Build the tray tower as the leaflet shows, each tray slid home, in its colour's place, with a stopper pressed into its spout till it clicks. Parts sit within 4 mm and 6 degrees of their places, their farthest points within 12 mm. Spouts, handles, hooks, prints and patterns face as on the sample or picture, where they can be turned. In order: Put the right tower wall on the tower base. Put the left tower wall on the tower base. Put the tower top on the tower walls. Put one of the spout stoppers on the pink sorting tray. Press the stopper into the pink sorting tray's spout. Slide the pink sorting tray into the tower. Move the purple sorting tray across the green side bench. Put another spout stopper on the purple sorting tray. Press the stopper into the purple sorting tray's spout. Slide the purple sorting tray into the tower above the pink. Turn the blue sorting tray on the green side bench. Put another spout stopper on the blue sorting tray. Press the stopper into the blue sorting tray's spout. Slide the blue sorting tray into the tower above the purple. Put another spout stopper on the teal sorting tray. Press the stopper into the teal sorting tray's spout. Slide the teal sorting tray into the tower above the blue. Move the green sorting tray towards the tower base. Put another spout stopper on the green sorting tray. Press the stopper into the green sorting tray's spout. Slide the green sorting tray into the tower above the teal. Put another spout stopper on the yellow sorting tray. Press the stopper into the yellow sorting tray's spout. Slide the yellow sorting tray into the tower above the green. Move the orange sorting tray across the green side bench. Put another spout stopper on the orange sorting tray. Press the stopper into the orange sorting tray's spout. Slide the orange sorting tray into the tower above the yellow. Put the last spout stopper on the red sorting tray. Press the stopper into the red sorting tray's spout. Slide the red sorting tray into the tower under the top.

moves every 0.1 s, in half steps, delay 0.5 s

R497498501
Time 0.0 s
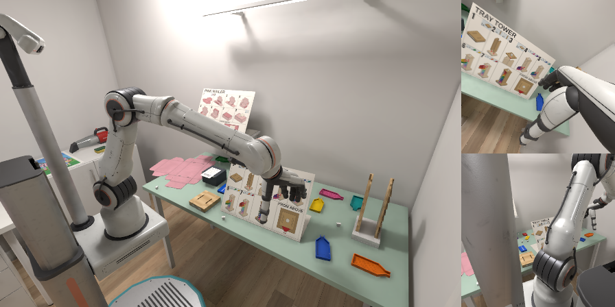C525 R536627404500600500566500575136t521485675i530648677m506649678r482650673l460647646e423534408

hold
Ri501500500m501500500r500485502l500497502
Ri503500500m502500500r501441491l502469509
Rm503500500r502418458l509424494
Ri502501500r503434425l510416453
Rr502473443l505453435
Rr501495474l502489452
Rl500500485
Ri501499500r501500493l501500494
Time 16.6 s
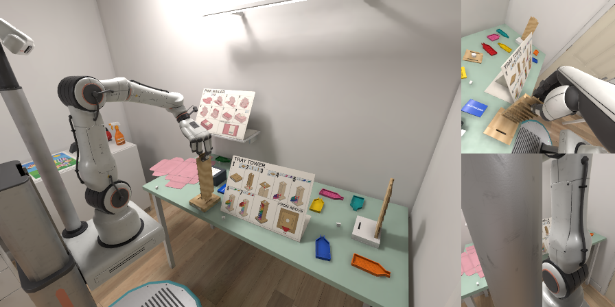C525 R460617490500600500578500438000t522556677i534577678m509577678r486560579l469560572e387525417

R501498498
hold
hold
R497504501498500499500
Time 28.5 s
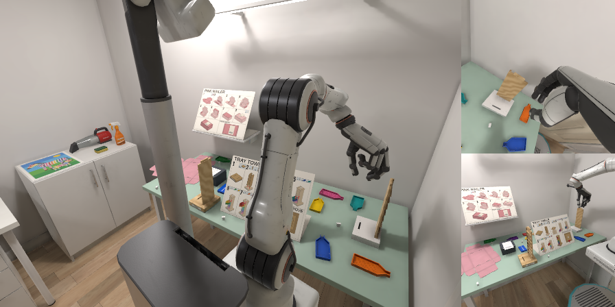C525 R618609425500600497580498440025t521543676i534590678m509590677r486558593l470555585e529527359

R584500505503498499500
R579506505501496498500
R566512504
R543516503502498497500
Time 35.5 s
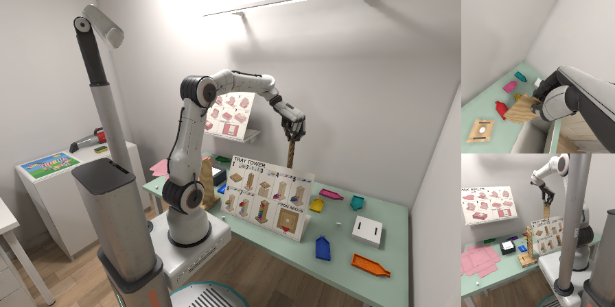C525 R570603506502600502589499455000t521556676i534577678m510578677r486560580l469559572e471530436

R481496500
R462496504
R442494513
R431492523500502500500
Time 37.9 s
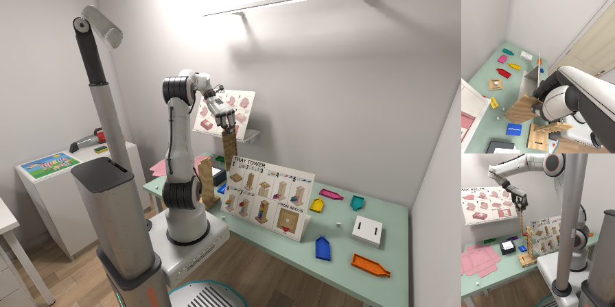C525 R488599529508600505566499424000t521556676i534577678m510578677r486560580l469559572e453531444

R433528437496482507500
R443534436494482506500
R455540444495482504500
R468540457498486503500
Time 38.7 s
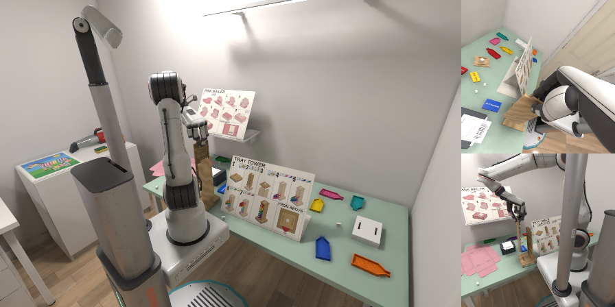C525 R452609507501600499575499433000t521556676i534577678m508578677r485561579l469560572e447526426

hold
R501498498
hold
hold
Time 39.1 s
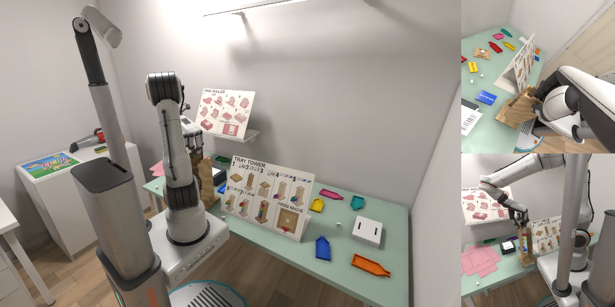C525 R448617502500600499578499438000t521556676i534577678m508578677r485561579l469560572e448526424

R503498499
R506500499
hold
hold
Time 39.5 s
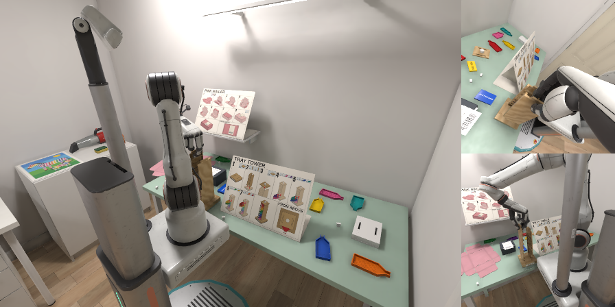C525 R448617501499600498578499437000t521556676i534577678m508578677r485561579l469560572e448526424

hold
R498502496502498497500
R496506495503496492500
R497508493501498494500
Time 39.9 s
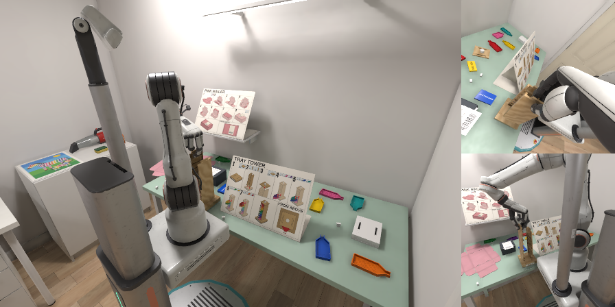C525 R448617502499600498578499437000t521556676i534577678m508578677r485561579l469560572e448526424

R499508494500500496500
hold
hold
Rt503521493i497488495m500490496
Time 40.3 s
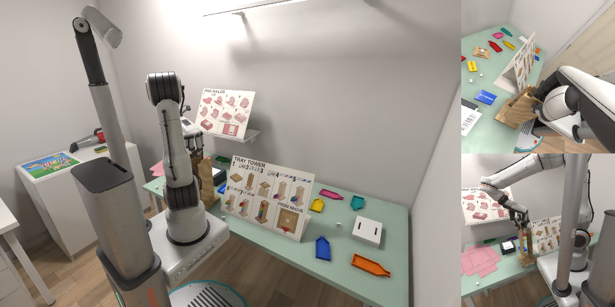C525 R448617501500600499578499438000t521556676i534577678m508578677r485561579l469560572e448526423

hold
hold
R503500502498500499500
R503502507496502500500
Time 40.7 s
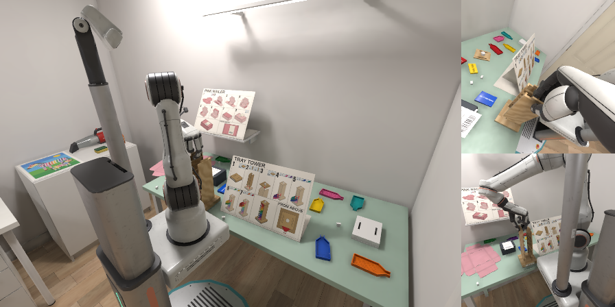C525 R447619501504600500579496439000t521556676i534577678m508578677r485561579l469560572e447526424

R505502508496502500500
R506500506496502500500
R503498502
hold
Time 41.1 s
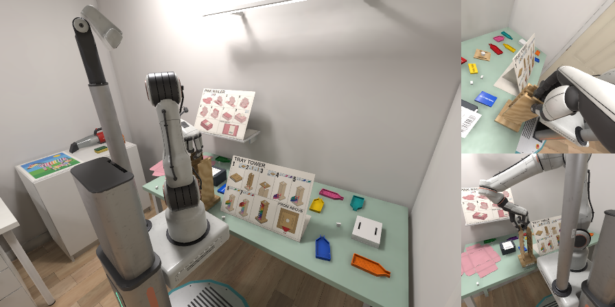C525 R447619501504600499579496439000t521556676i533577678m509578678r485561579l469560572e447526424

hold
R499498494
R498496492
R497496489502502501500
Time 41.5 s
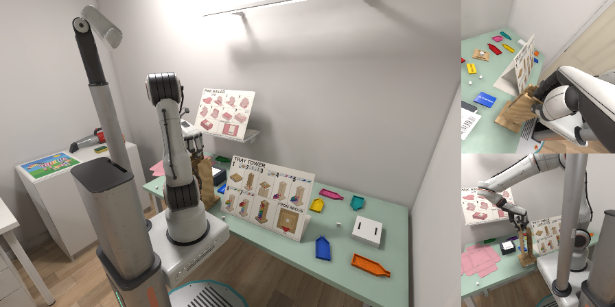C525 R448619503505600496578494438000t521556676i533577678m509578678r485561579l469560572e446527428

R498496492
R499498494
hold
hold
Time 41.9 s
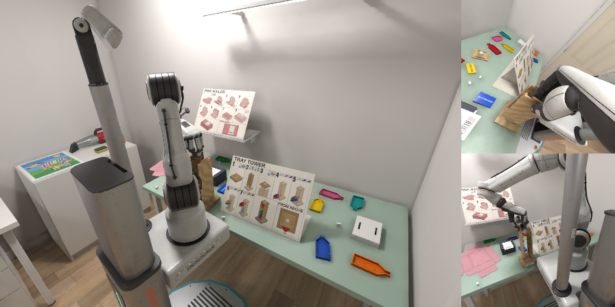C525 R448620502505600496578494438000t521556676i533577678m509578678r485561579l469560572e446527428

hold
R504498505497500501500
R508500510496500502500
hold
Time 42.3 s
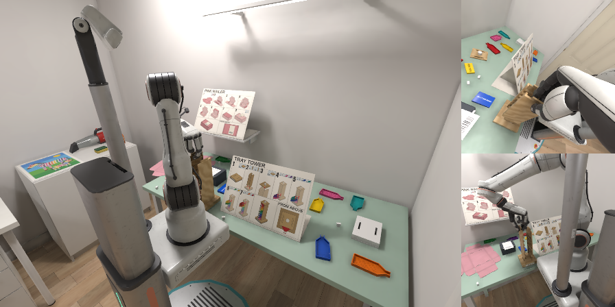C525 R447619501504600496577494437000t521556676i533577678m509578678r485561579l469560572e446526426

hold
hold
R500496493503500499500
R499496487504498500500
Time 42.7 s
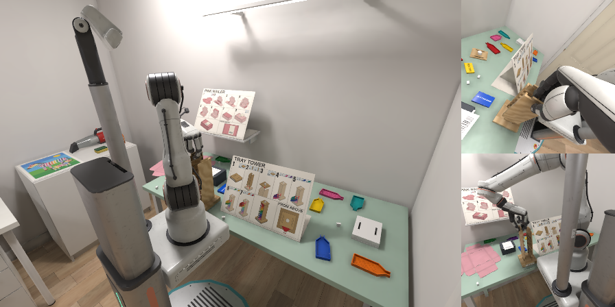C525 R448619502504600495577494437000t521556676i533577678m509578678r485561579l469560572e446527428

hold
hold
hold
R500498500
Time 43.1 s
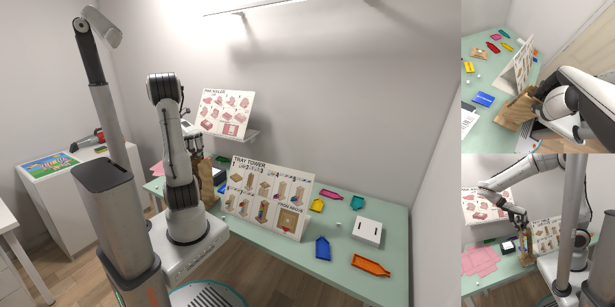C525 R448619502503600495577494437000t521556676i533577678m509578678r485561579l469560572e446526428

R499496497503498499500
hold
R501498498
Rm499489494
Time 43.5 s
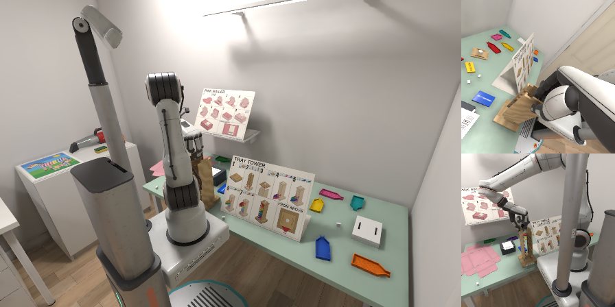C525 R448619501503600497578495438000t521556676i533577678m509578678r485561579l469560572e447526426

hold
hold
R503498502497502501500
R504500505494502501500
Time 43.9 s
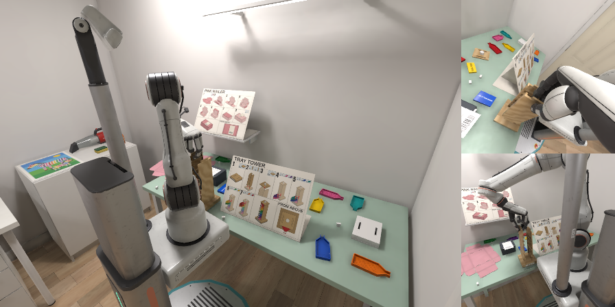C525 R447619501504600498579496438000t521556676i533577678m509578678r485561579l469560572e447526425

R505502508494502501500
R505502503
hold
hold
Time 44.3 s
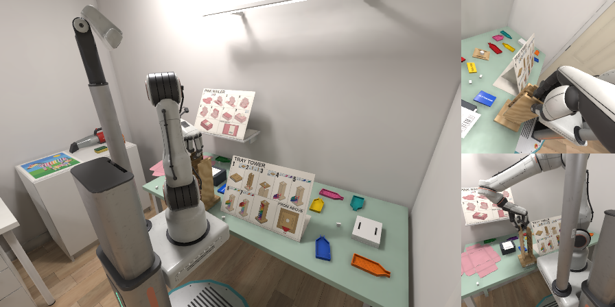C525 R447619501504600498578496438000t521556676i533577678m509577677r485561579l469560572e447526425

hold
R499498494502500501500
R498496492504498500500
R497496489506496499500
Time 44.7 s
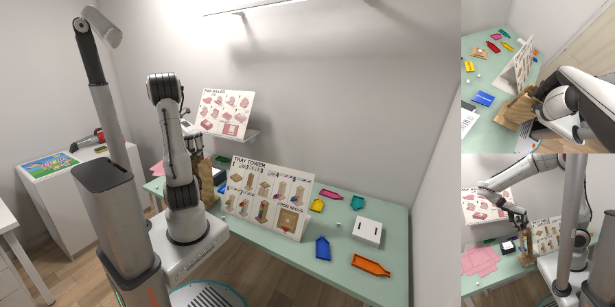C525 R448620503503600494578494437000t521556676i533577678m509577677r485561579l469560572e446527429

R499496490506496499500
hold
R500498496
hold
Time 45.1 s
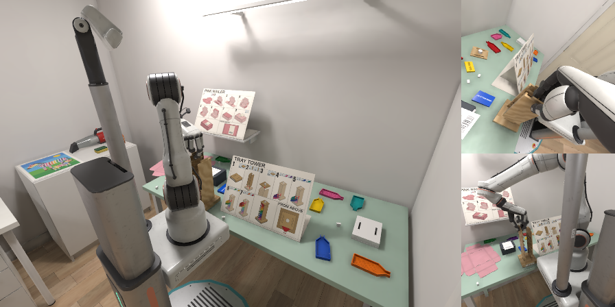C525 R448620502503600495578495437000t521556676i533577678m509577677r485561579l469560572e446526427

hold
R503498502499500502500
R506500506496502502500
R506500509
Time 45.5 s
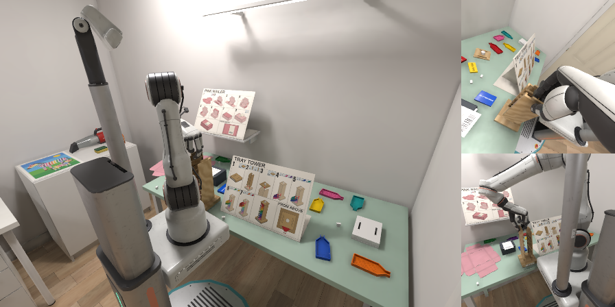C525 R448619501503600498579496439000t521556676i533577678m509577677r485561579l469560572e447526424

R505500508497502501500
hold
hold
hold
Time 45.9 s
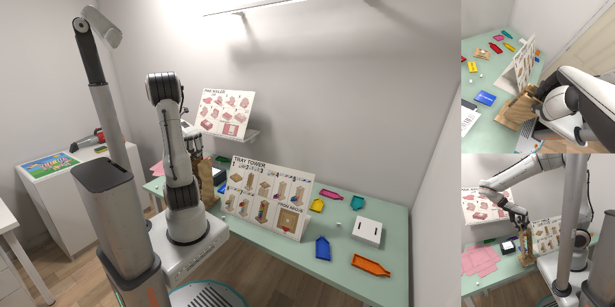C525 R448619501503600497579496439000t521556676i533577678m509577677r485561579l469560572e447526426

R500496493503500499500
R499494487506500499500
R500494486507500500500
R499494487506500499500
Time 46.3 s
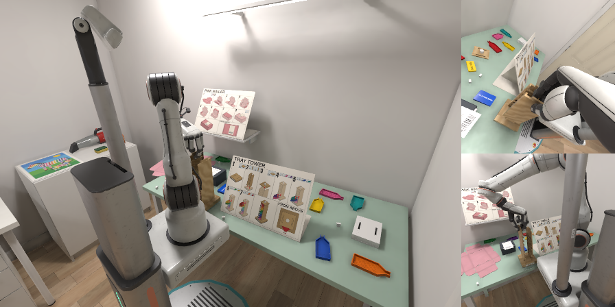C525 R448620503502600495578495438000t521556677i533577678m509577677r485561579l469560572e446526428

hold
hold
hold
hold
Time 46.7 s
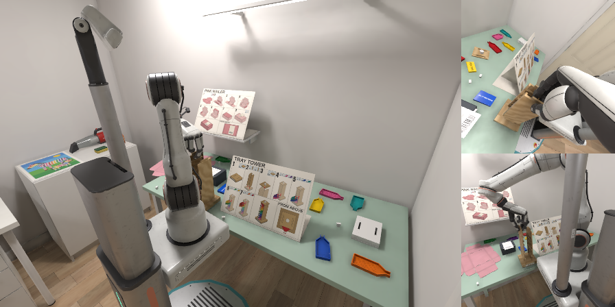C525 R448619501503600498578497438000t521556677i533577678m509577677r485561579l469560572e447526424

R503500502
R505502508497500501500
R505502510494500501500
R506502506
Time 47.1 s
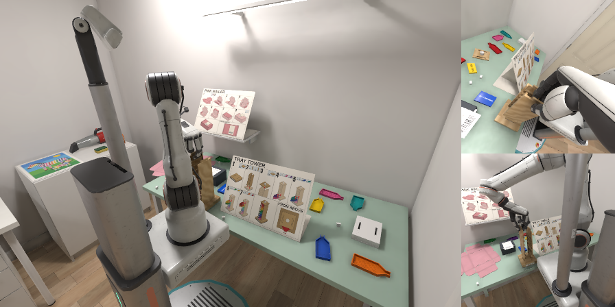C525 R448619500503600500578497438000t521556677i533577678m509577677r485561579l469560572e447526423

hold
hold
R501498498t502521492
hold
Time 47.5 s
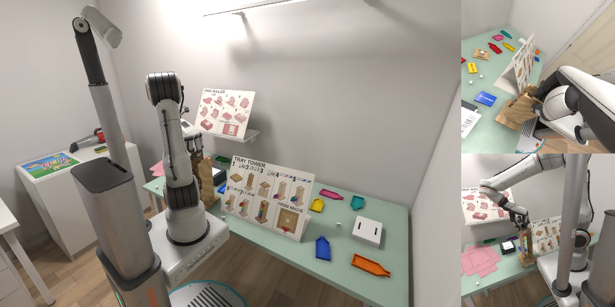C525 R448619501503600499578497438000t521556677i533577678m509577677r485561579l469560572e447526424

hold
R497496493502498501500
R495496490503496499500
hold
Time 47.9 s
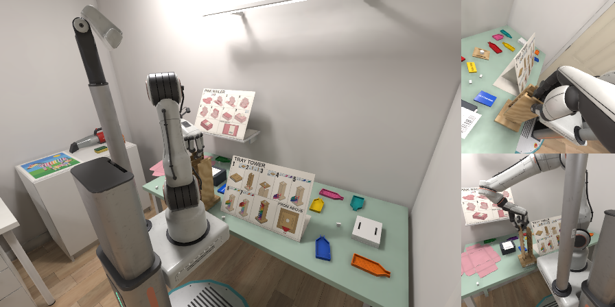C525 R448619502503600497578496438000t521556677i533577678m509577677r485561579l469560572e447526426

hold
R501498498
hold
hold
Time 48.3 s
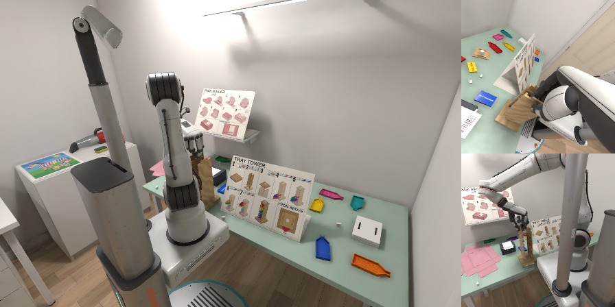C525 R448619502502600497579496438000t521556676i533577678m509577677r485561579l469560572e447526426

R502500497
R503502495
R503502495502502501500
hold
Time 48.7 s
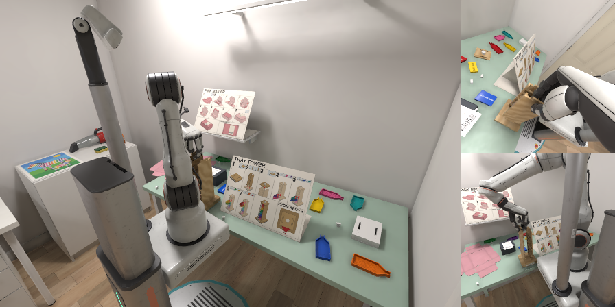C525 R448619501503600498579496439000t521556676i533577678m509577677r485561579l469560572e447526424

R502498497
hold
hold
hold
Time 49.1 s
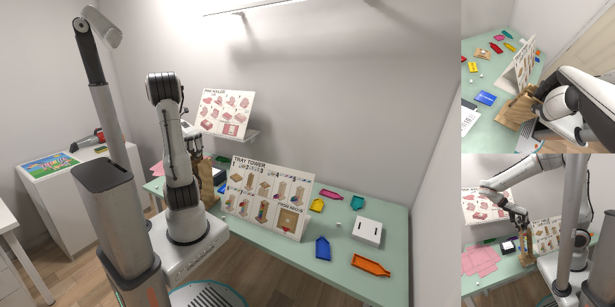C525 R448620501503600498579497439000t521556676i533577678m509577677r485561579l469560572e447526424

R501500498
R501502498
R501504498
R501504498
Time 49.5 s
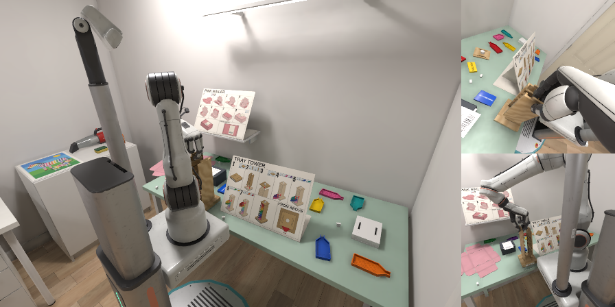C525 R448620500503600499579497438000t521556676i533577678m509577677r485561579l469560572e447526424

R501504498
R501506498
hold
hold
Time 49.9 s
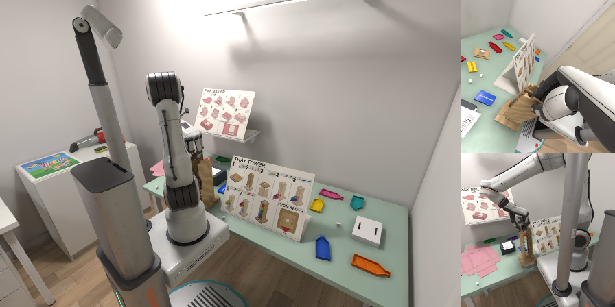C525 R448620500503600499579497438000t521556676i533577678m509577677r485561579l469560572e447526424

hold
R502510497t504532486i497483493m499484492r500500501
R502516497t506541480i496479490m498480489
R501518498497500501500i495479490r500501500
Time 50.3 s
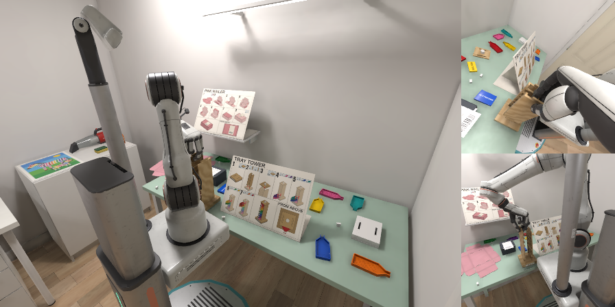C525 R448621501503600499579497438000t521556676i533577678m509577677r485561579l469560572e447526424

R502522497497502501500t505542480i494479490
R504524498m506482490
R502526497
R502526497i494478490m505480490r500500499
R504524498
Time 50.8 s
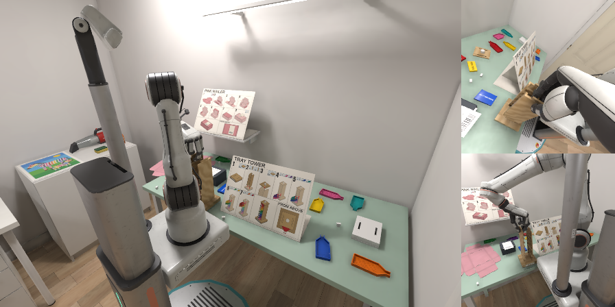C525 R448622501503600499579497438000t521556676i535576678m506577677r485561580l469560572e447526424

R504524498
R502528497t506543478m506480489
hold
hold
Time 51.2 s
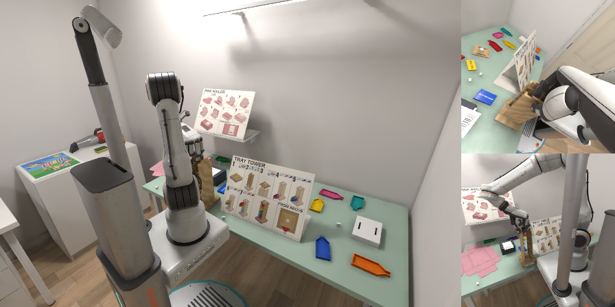C525 R448625501503600498578497438000t522557676i535577678m505577677r486561580l469559572e447526426

R502528497
hold
R502528497496500502500
R502532497
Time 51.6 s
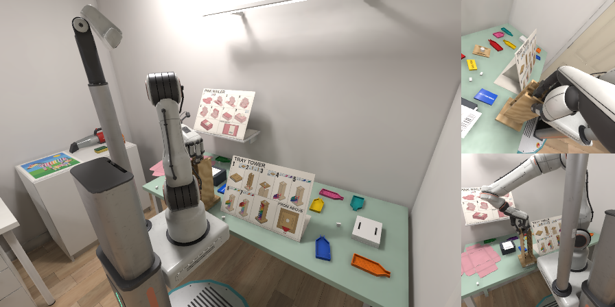C525 R448626501503600499578497438000t522557676i534577678m511577677r486561579l469559572e446526426

R502534497
hold
hold
R502538497
R502542497
